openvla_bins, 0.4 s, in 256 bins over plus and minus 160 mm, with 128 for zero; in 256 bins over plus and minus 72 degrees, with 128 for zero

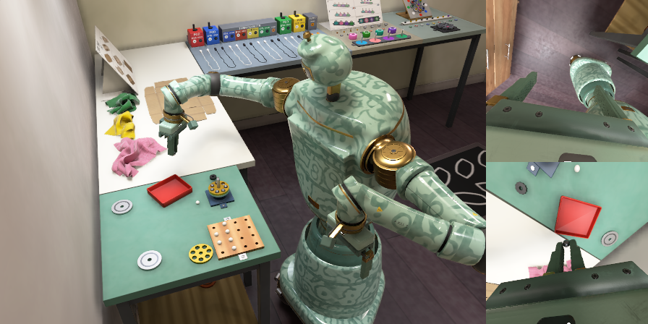R -245 -40 1377, -12 84 53, -36 47 -81, 13. L 262 238 995, 11 77 62, -50 -50 71, 110. Base. Camera 924, -4 -81 -59

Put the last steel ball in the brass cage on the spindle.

200 138 111 122 141 131 25 128 128 128 128 128 128 255 128 128 128
